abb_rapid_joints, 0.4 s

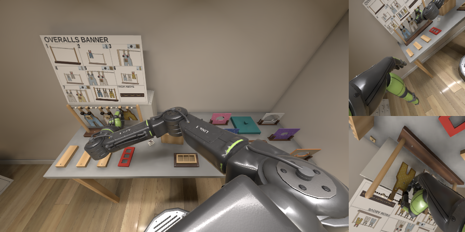R joints 73 -1 -97 76 1 -101 -70, 605 -20 174, 81 -44 39, 39 -9 -92, 4, tips 19 34 106, 18 59 108, 6 45 62, -10 43 56, -22 41 51. L joints 137 107 -108 105 106 -88 -31, 327 484 239, 1 -1 -100, -81 58 -1, 96, tips 15 12 123, 21 -106 124, 4 -106 125, -13 -107 122, -28 -104 102. Torso joints 441. Base. Head -30 44. Camera 91 -35 564, 63 -36 -69, -49 -87 0
T_ROB_R: MoveAbsJ [72.9,-1.0,-96.8,76.1,1.3,-101.0,-70.4], vmax, fine, tool0;
T_ROB_R: g_MoveTo 3.6;
T_ROB_R: Set_thumb [18.9,33.6,105.7];
T_ROB_R: Set_index [18.1,59.5,107.7];
T_ROB_R: Set_middle [6.1,44.8,62.5];
T_ROB_R: Set_ring [-10.0,43.0,55.9];
T_ROB_R: Set_little [-21.9,41.4,50.9];
T_ROB_L: MoveAbsJ [136.8,106.6,-107.6,104.8,106.0,-88.4,-31.4], vmax, fine, tool0;
T_ROB_L: g_MoveTo 96.0;
T_ROB_L: Set_thumb [15.0,12.0,123.1];
T_ROB_L: Set_index [21.1,-105.6,124.2];
T_ROB_L: Set_middle [4.0,-106.2,125.3];
T_ROB_L: Set_ring [-12.5,-106.9,121.5];
T_ROB_L: Set_little [-28.1,-104.4,102.2];
Set_torso [440.5];
Set_base [0.0,0.0,0.0];
Set_head [-29.6,44.0];

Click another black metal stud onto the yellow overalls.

T_ROB_R: MoveAbsJ [71.3,-1.4,-95.7,76.7,-0.6,-102.2,-71.2], vmax, fine, tool0;
T_ROB_R: g_MoveTo 0.0;
T_ROB_R: Set_thumb [19.6,51.0,95.5];
T_ROB_R: Set_index [22.4,41.9,96.9];
T_ROB_R: Set_middle [6.1,44.9,62.4];
T_ROB_R: Set_ring [-10.4,42.7,55.7];
T_ROB_R: Set_little [-21.3,40.7,51.1];
T_ROB_L: MoveAbsJ [136.8,106.7,-107.6,104.6,106.0,-88.6,-31.6], vmax, fine, tool0;
Set_base [0.6,-0.3,-0.1];
